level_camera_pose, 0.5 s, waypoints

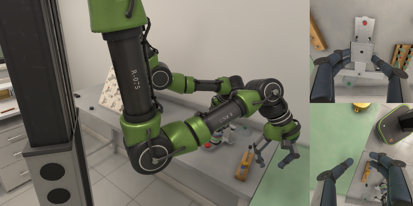R 361 422 493, 0 100 -1, -96 0 27, 37, tips 0 -27 145, 12 26 147, -12 26 147. L 324 528 898, 5 100 -2, -63 5 77, 45, tips 0 31 145, 12 -31 146, -12 -31 147. Base. Camera 639, 0 41 91, 100 0 0
R590606373500600499404500527037t500500500i500500500m500500500 L581632475505600498437505577045t500500500i500500500m500500500 B500500500

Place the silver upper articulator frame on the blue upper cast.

L581633475505600497437505577059t500508500i500495500m500495500
